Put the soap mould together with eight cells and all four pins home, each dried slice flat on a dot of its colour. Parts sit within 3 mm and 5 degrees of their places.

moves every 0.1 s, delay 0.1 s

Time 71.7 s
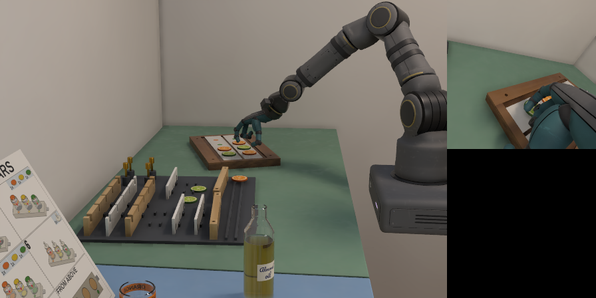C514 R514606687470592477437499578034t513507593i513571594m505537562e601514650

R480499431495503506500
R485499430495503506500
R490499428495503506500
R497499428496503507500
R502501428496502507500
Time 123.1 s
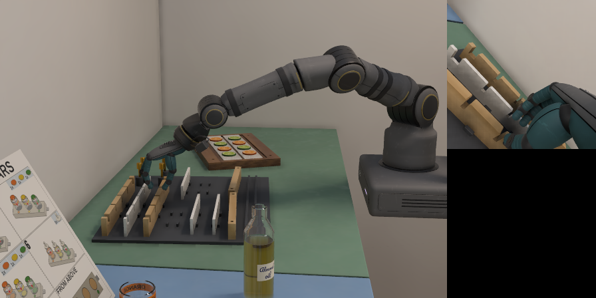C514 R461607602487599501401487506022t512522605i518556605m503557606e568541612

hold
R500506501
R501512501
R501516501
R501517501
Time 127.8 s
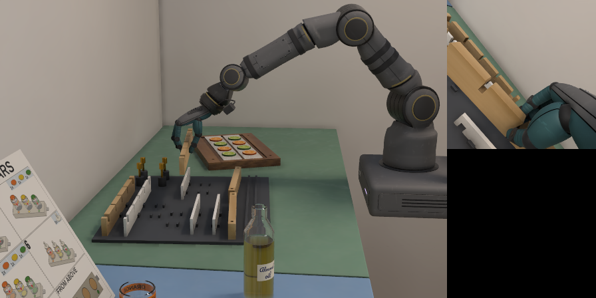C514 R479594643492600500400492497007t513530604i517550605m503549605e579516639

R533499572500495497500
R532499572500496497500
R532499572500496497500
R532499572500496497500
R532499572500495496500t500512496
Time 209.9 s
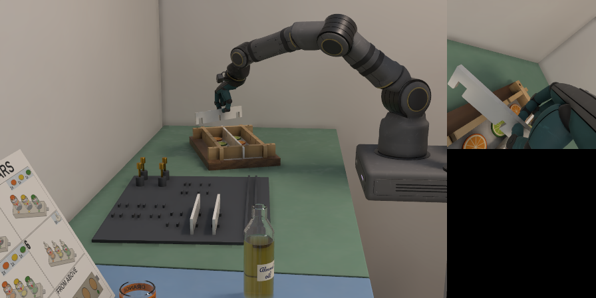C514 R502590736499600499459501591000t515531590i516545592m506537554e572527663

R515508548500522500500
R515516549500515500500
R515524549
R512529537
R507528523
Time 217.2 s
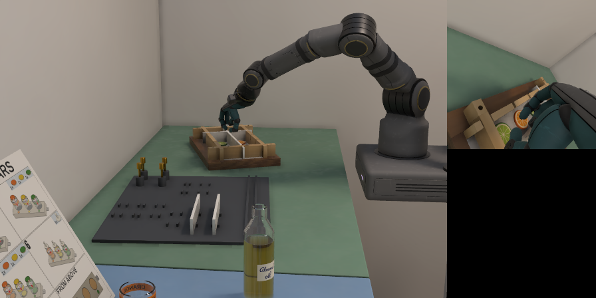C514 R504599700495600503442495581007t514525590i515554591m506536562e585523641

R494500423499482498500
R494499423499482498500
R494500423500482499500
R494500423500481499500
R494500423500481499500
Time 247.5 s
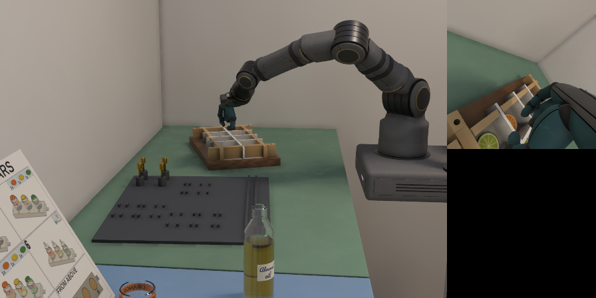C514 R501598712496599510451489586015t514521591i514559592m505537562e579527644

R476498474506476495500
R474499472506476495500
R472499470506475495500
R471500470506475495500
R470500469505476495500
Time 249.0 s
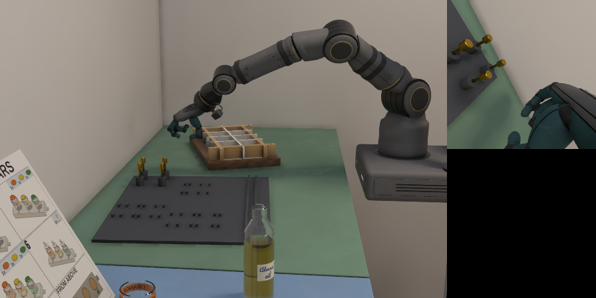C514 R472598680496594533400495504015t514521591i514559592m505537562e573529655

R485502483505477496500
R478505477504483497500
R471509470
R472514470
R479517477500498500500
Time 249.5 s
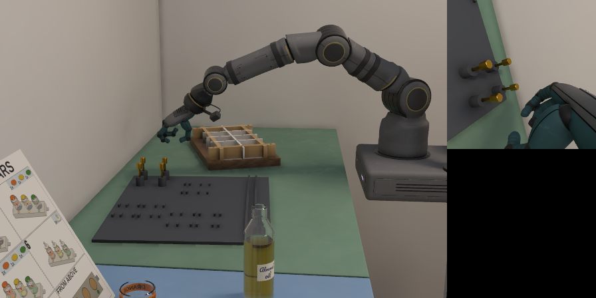C514 R464600671493593537402500480015t514521591i514559592m505537562e567537658

R489513487
R495508495
hold
hold
hold
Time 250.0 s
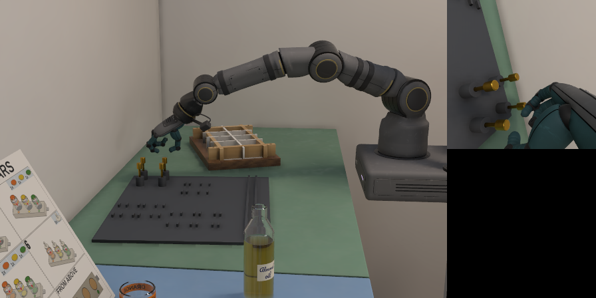C514 R459604667492593537402500478015t514521591i514559592m505537562e565542657

hold
R501506501
R501513501
R501518501
R501518501
R501512501
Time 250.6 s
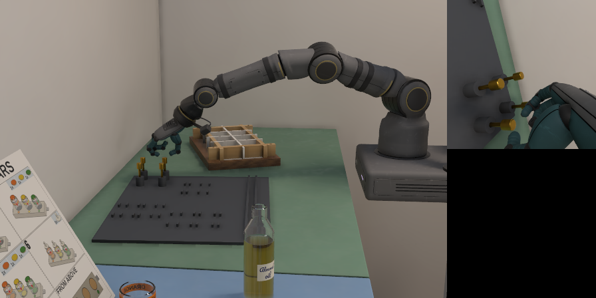C514 R460608667492593537402500478015t514521591i514559592m505537562e564543657

hold
hold
Rt500503500i500497500
Rt501505500i501495500
Ri501495500
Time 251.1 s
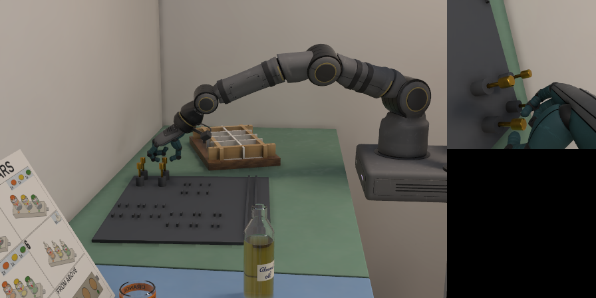C514 R460611667492593537402500478013t514522591i514557592m505537562e564544657

Ri501494500
Ri500495500
Rt500501500i501495500
Rt500502500i501494500
Rt500503500i501494500
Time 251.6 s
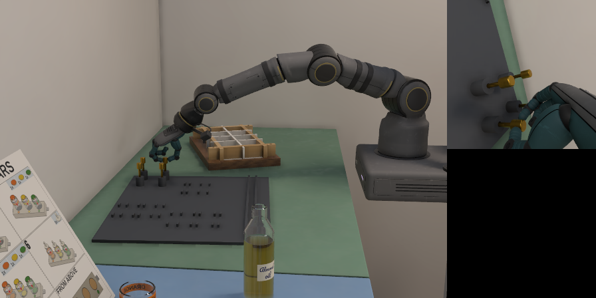C514 R460611667492593537402500478005t515526591i515550592m505537562e564544657

Rt500500499i500498499
Rt500503497i500497497m500500498
Rm500500497
Rt501506498i501495498
Ri501495498m500500497
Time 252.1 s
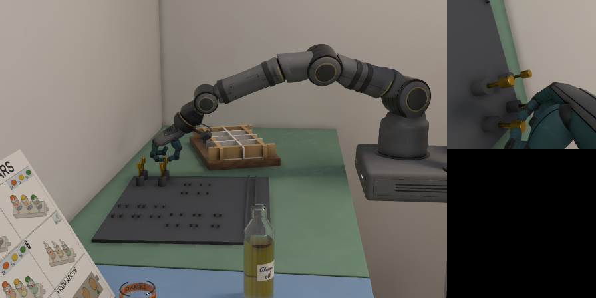C514 R460611667492593537402500478004t515526590i515548592m505537560e564544657

Rt500505499
Rm500500497
hold
hold
R500491500m500500498
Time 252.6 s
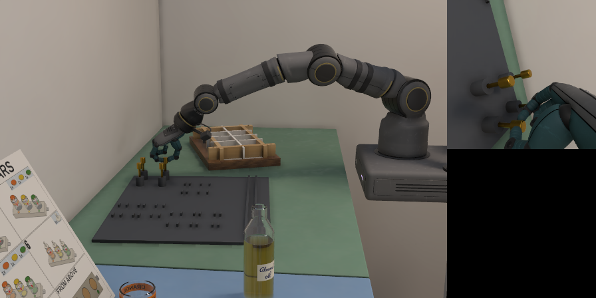C514 R460611667492593537402500478004t515527591i515548592m505537556e564544657

R500481500
R500469500
R501461502m500501498e506487499
R504453507
R508449514
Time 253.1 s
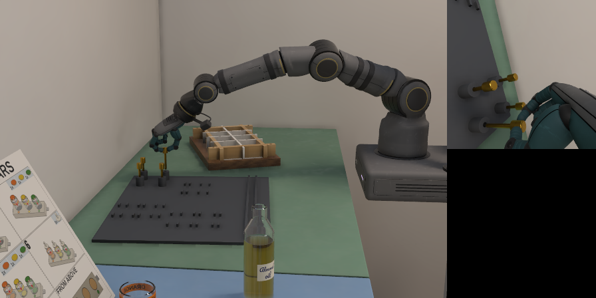C514 R460600667492593537402500478004t515527591i515548592m505538554e566540657

R517455529500502500500
R525467545500503500500
R532481557501505500500
R535489563501507500500
R536494564501507499500
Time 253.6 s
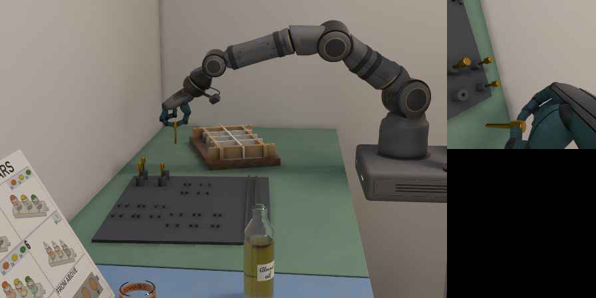C514 R469587683493592537402499482004t515527591i515548592m505538553e573526662

R536497564501507499500
R536499564501506499500
R536500564501506500500
R536500564501506500500
R536500564501506500500
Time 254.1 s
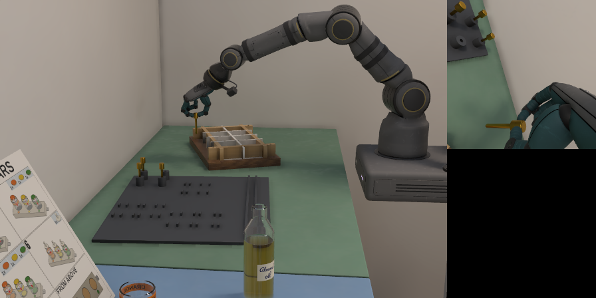C514 R482587708496592539400500491004t515527591i515548592m505538553e580518671

R536500564501506499500
R536500564501506499500
R536499564501506500500
R536499564501506500500
R536499564501506500500
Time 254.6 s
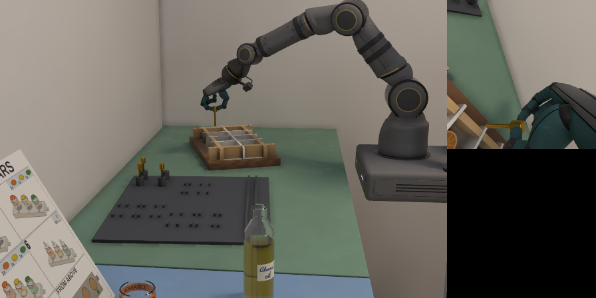C514 R496587733499591540400500499004t515527591i515548592m505538553e586514681

R536500564501506500500
R536500564501507500500
R536501564501507500500
R536503564501508500500
R535506563501508500500
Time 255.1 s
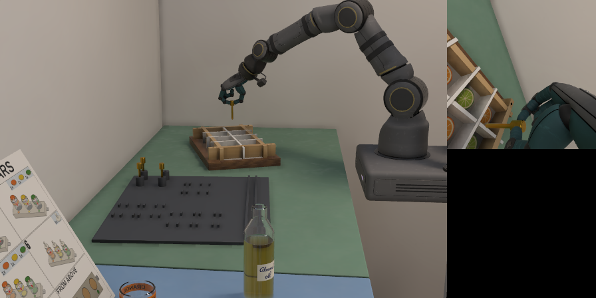C514 R510587758503591541400500508004t515527591i515548592m505538553e591515692

R533511559
R530516553
R522520540
R514520526
R507516513
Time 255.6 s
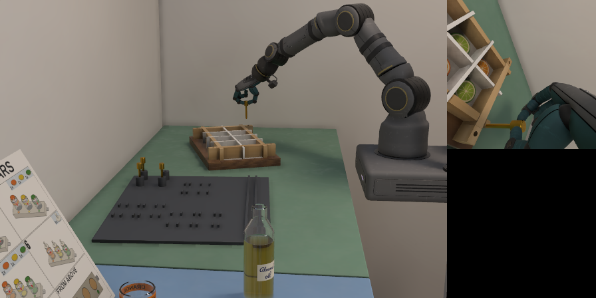C514 R521593777505591542401500513004t515527591i515548592m505538553e593519703

hold
hold
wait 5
R499499499
hold
hold
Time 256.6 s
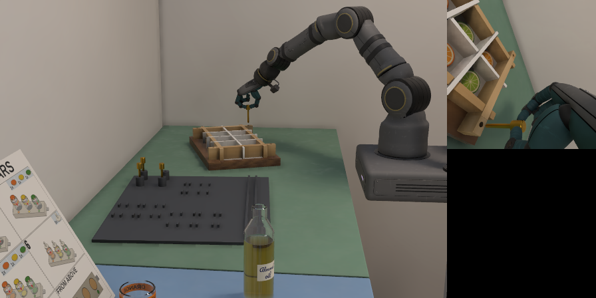C514 R521595778505591542401500513004t515527591i515548592m505538553e593520705

hold
R500500500
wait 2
R501503500499500501500
R502505501497500502500t502504499
R502508501
R501509501
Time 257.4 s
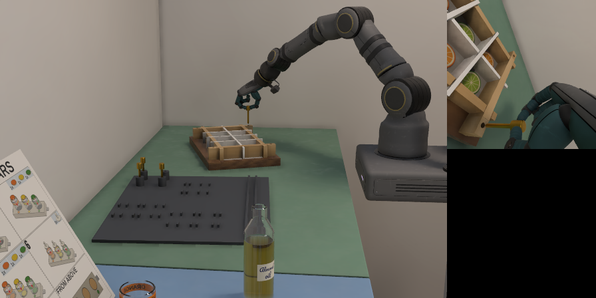C514 R522597778504592540401499513004t516526591i515548592m505538553e594520706

R500507500
hold
hold
hold
R500506500
R500511500
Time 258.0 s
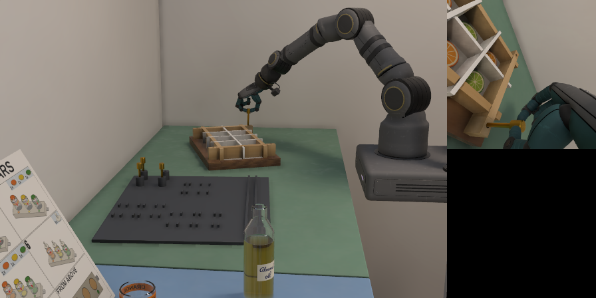C514 R522599778504592539401498513004t516526591i515548592m505538553e594521707

R500517500
R499519499
R499520499
R500519500
R500517500
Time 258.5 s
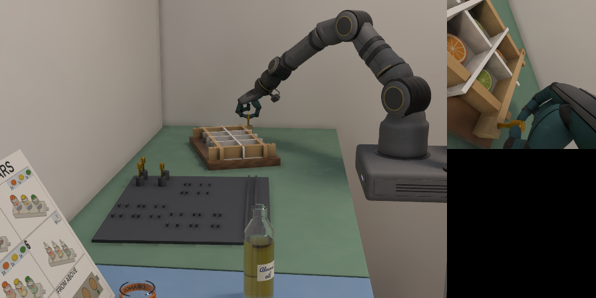C514 R522605778504592539401498513004t516526591i515548592m505538553e594524710

R500515500t500503499i501496498
R500510500t500501499i500499499
Rt500499500i500501500
Rt500499500
Rt500498500i500502500
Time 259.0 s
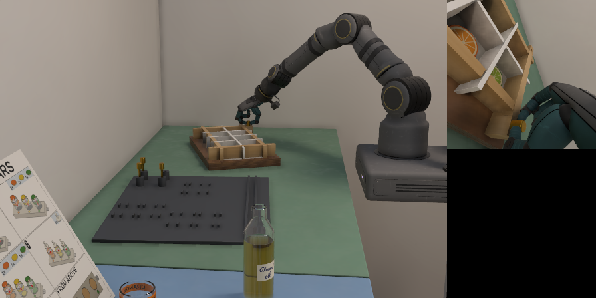C514 R522610778504592539401498513005t516526591i515549592m505538553e594525711

Rt500497500i500503500
Rt500494501i499508500m500500501
Rt499494500i499509499m500499504
Rt499497500m500500505
Rt498500499i499503499m500500505
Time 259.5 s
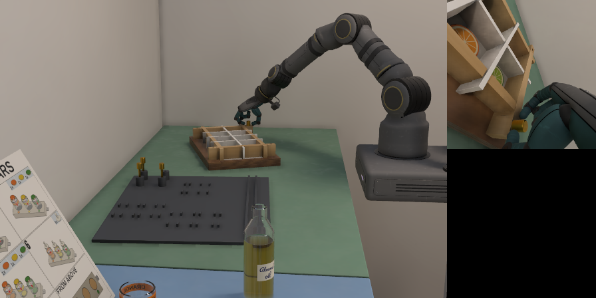C514 R522610778504592539401498513016t515519591i515558592m505537556e594525711

Rm500500505
hold
Rm500499503
hold
Rm500500501
hold
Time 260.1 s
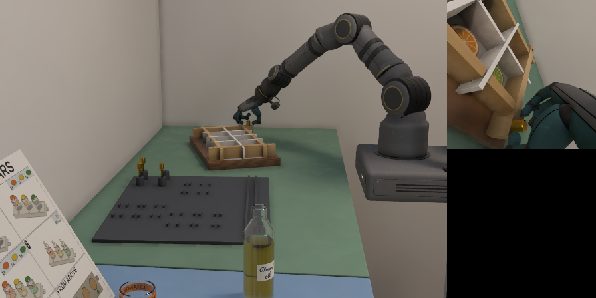C514 R522610778504592539401498513015t514520590i514559591m505537563e594525711

hold
R500488500
R498477497e497489486
R491468483
R482468466500499500500
R474475450500496500500
R470483440500491500500
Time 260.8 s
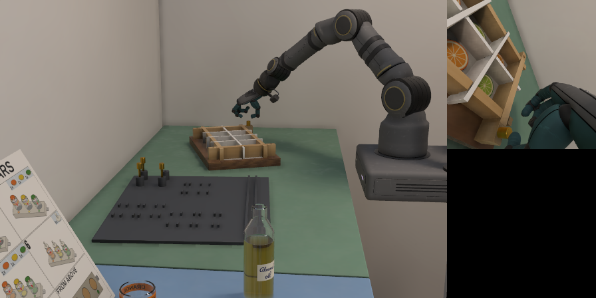C514 R519601772503592539401498512015t514520590i514559591m505537563e592519703

R468491435500488499500
R467495433499488499500
R466498432499488499500
R465498432499489500500
R466500432499490500500
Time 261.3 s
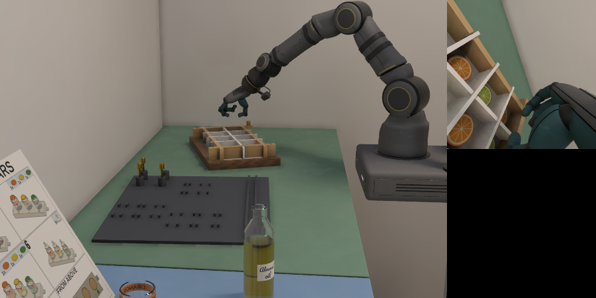C514 R506598747498592539400499498015t514520590i514559591m505537563e589515693

R465499432499490500500
R466500432500490500500
R465500432500490500500
R466500433500490500500
R466499433499490499500
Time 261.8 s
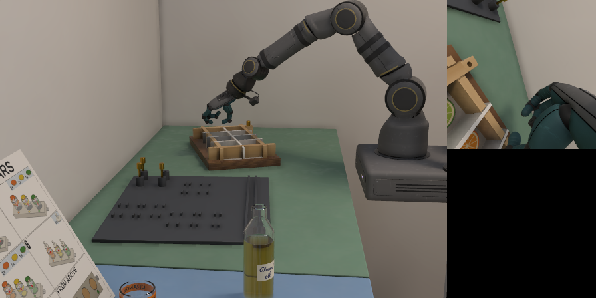C514 R493598721493592538401499485015t514520590i514559591m505537563e584516682

R466500433499490499500
R465499432499490500500
R466500432500490500500
R466499432500490500500
R466500432500490500500
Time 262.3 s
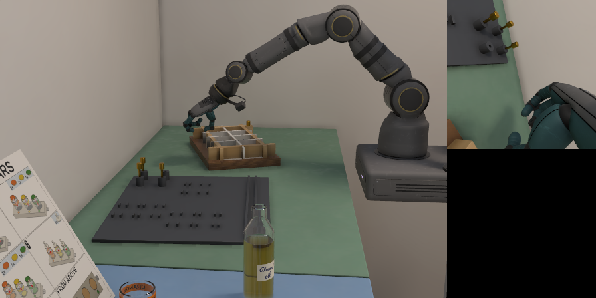C514 R480598694489592537404500472015t514520590i514559591m505537563e577520671

R466500433499489500500e481523473
R466502433499487500500
R467504434499485500500
R468507436
R470511442500493500500
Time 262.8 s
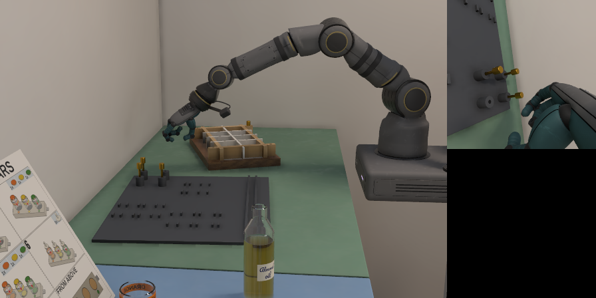C514 R466598668484593534410500456015t514520590i514559591m505537563e570531662

R477515454
R484517469
R492513483
hold
hold
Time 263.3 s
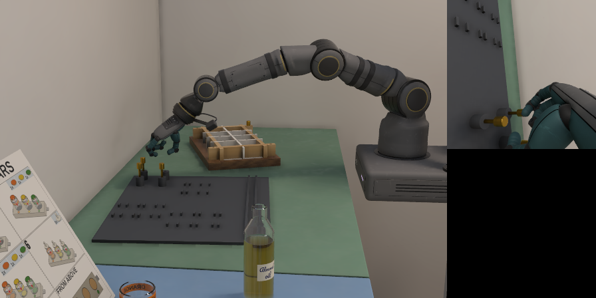C514 R459604653483593534412501453015t514520590i514559591m505537563e565542656

hold
hold
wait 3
R501499502
hold
hold
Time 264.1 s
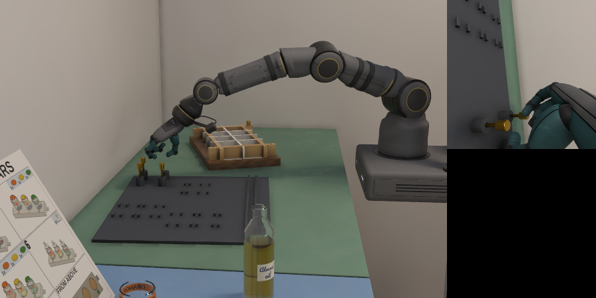C514 R459604653483593533412500453015t514520590i514559591m505537563e565541656

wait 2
R500507502
R499514502
R499519502
R499518501
R500512501
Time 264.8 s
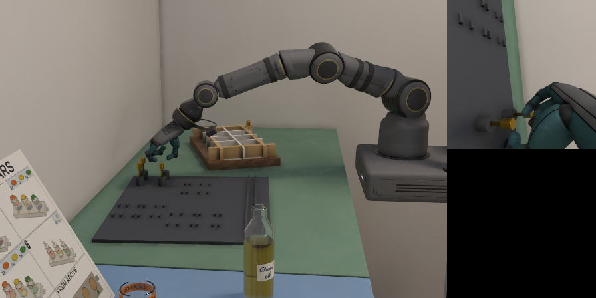C514 R459608653483593533412501453015t514520590i514559591m505537563e564543657

hold
hold
Rt500503500i500498500
Rt501505500i501495500
hold
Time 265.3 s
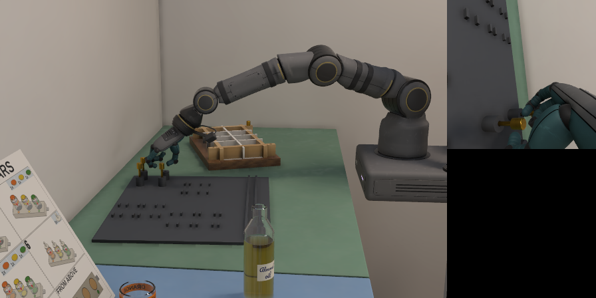C514 R459611653483593533412500453014t514521590i514558591m505537563e564544657

Ri501495500
Ri500496500
Rt500501500i500496500
Rt500502500i500496500
Rt500503500i501495500
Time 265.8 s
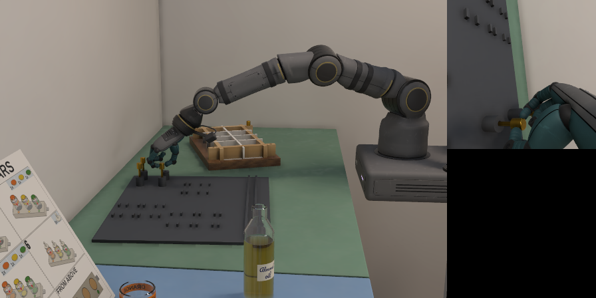C514 R459611653483593533412500453006t515525590i515551591m505537563e564544657

Rt500503500
Rt500500499i500499499
Rt500502498i500498498m500500498
Rt500503498i500497498m500500497
Rt501504498i501496498
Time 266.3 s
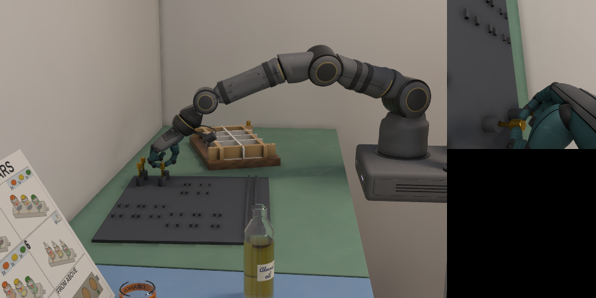C514 R459611653483593533412500453004t515526590i515549591m505537561e564544657

Rm500500497
Rt500504499
Rm500500497
Ri500496499
Rm500500497
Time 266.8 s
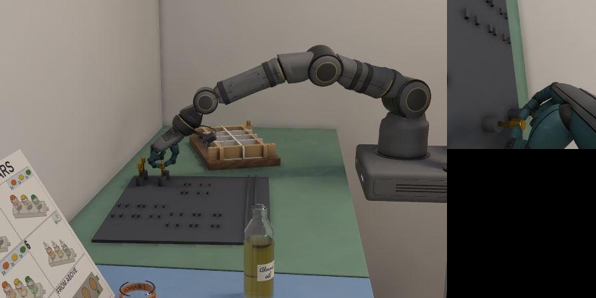C514 R459611653483593533412500453004t515527590i515549591m505537557e564544657

hold
R500498501
R500490501m500501498
R500481501
R500469501
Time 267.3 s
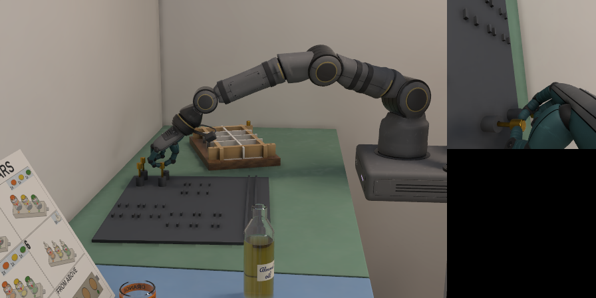C514 R458609653483593533412500453004t515527590i515549592m505538554e564543657

R502461501
R505452507
R511448515
R521456531500502500500
R530468545500505500500
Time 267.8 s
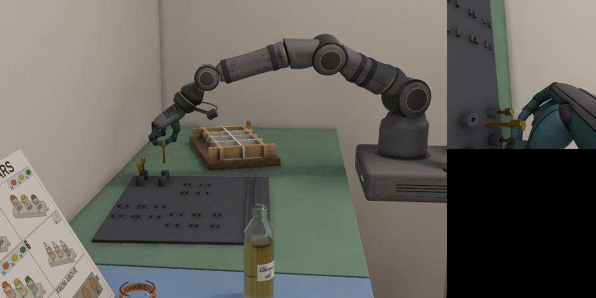C514 R461592657482593533412500453004t515527590i515549592m505538553e568534659

R537482556500507500500
R540490560501509500500
R542496562501509500500
R542499562501509500500
R542502562501510500500
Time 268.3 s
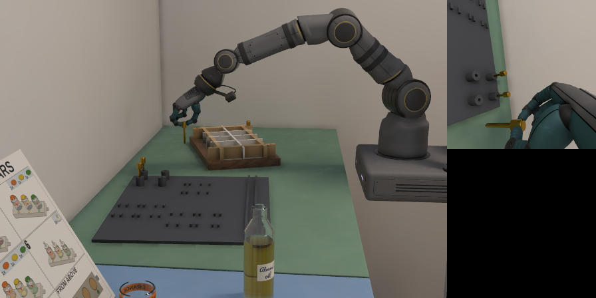C514 R476587679485592536407499463004t515527590i515549592m505538553e580518666

R541505561502510500500
R539511558502509500500
R535517552
R526521539
R517522525
